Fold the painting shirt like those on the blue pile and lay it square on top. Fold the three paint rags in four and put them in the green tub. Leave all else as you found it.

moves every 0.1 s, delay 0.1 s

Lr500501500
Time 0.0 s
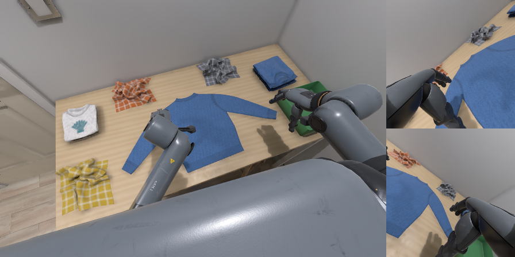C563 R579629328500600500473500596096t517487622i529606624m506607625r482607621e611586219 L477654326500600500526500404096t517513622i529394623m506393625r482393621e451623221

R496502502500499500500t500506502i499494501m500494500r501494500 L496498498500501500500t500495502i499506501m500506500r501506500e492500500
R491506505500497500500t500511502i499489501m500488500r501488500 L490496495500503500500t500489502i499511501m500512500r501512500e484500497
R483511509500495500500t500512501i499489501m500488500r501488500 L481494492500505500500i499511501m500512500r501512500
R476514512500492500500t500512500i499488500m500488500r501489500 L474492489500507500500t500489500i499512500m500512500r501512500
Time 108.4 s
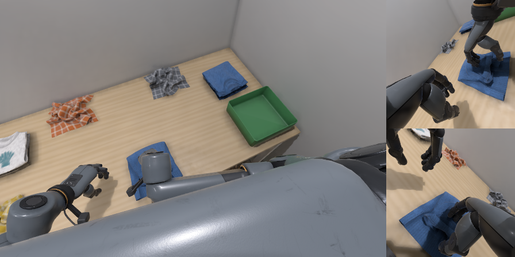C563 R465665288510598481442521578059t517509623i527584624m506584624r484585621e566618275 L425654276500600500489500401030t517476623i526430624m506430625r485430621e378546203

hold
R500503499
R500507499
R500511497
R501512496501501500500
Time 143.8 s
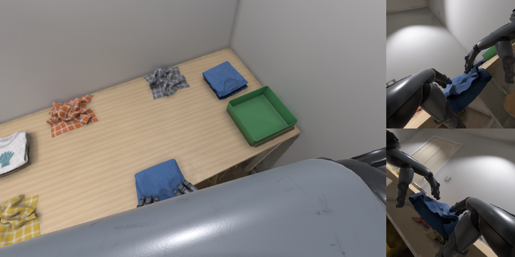C563 R494682267442566548449424542095t517491623i529602625m506603624r482602621e594610265 L466682256503566575498576434093t516508623i529399625m506398625r482397621e407603193

L500501500503500500500
hold
R500500500500500500500 L500500500
L500500500500500500500
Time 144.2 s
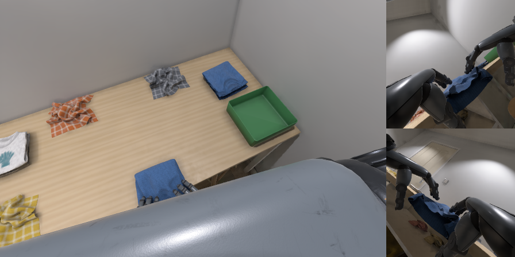C563 R494682268440562550453421540095t517491623i529602625m506603624r482602621e592611265 L466682256503562579498579438093t516508623i529399625m506398625r482397621e409605194

hold
R498500503 L499500503
R496500507 L497500508
R493499511 L495500512
R490499514 L494499515
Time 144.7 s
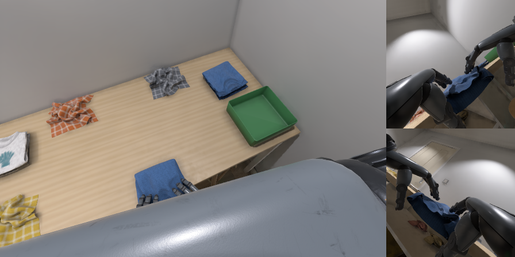C563 R493682269440562550452421540095t517491623i529602625m506603624r482602621e591612265 L465682258503562579498579438093t516508623i529399625m506398625r482397621e408605195

R491497513 L494498514
R493496508 L496496510501500500500
R496492503 L498492505
R497487500 L500487502
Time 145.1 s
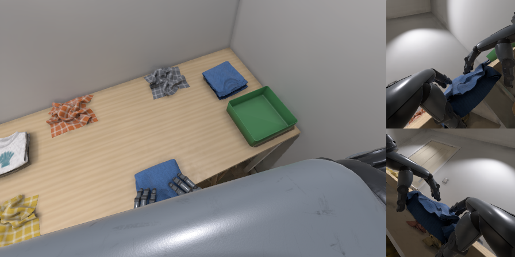C563 R490681274440562550452422540095t517491623i529602625m506603624r482602621e591612267 L463681263503561579498579439093t516508623i529399625m506398625r482397621e406605197

R498483499 L501484501
R498482500 L502481502
R497482500 L502481503499500500500
R497483500499500499500 L502482503498500501500
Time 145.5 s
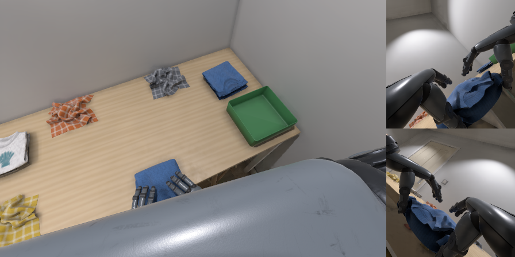C563 R489673274440562550452422540095t517491623i529602625m506603624r482602621e594609269 L464673264503562579498579438094t516508623i529399625m506398625r482397621e402600195

R496485500499500498500 L502486503498500500500
R497489500 L501489503498500500500
R498493500499500499500 L501493502
hold
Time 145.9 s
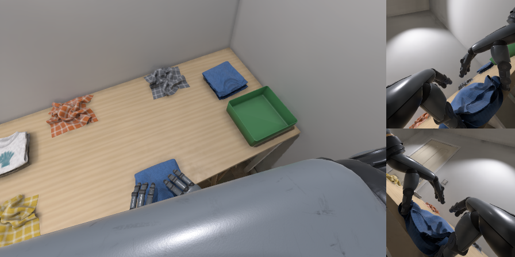C563 R487668274441564549450423541095t517491623i529602625m506603624r482602621e597607269 L464668265502564577498577436094t516508623i529399625m506398625r482397621e399597194

hold
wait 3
R500501500t500506501i500497500m500497500r500498500 L500501499t500496501i500501500m500503500r500502500
R501502499t500511501i499492500m500491500r501493500 L500502498t500491500i499507499m500508500r501507500
R502502499t500514501i499489500m500487501r501489500 L500503498t500487500i499509499m500512500r501511500
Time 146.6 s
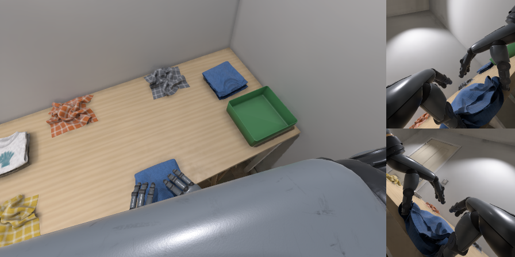C563 R487668274441565549450424541090t517494623i528600625m506601624r483601621e597607269 L464668265502564577498577436090t517507624i528401626m506399625r483398621e400597194

R502503499t500511500i499490499m500487500r501489500 L500503498m500512500r501511500
R502503499t500510500i499489500m500488500r501489500 L500502498t500490500i499507499m500512500r501511500
R501502498t500511500i499489500m500488500r501489500 L500502498t500488500i499511500m500512500r501511500
R501502498t500512500i499488500m500488500r501489500 L500503497t500487500i499513500m500512500r501511500
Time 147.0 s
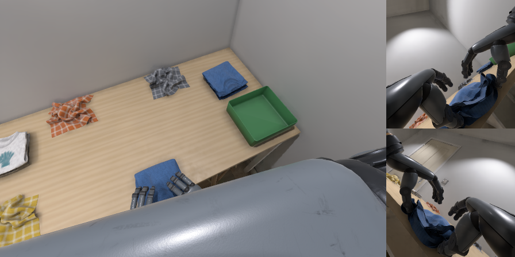C563 R488669273441565549450424541064t517507624i527588625m506587625r484589621e597607269 L464669264502564577498577436067t517495624i528410624m506412625r484411621e400598194

R502503498t500510500i499488500m500489500r501489500 L500503497t500489500i499512500m500511500r501512500
Rt500507500i500495500m500495500r500495500 L500502498t500492500i500505500m500505500r500505500
R502502499t500502500i500496500m500496500r500494500 L500502498t500498500i500505500m500504500r500505500
R502503499t500502500 L500503498t500498500i500504500r500503500
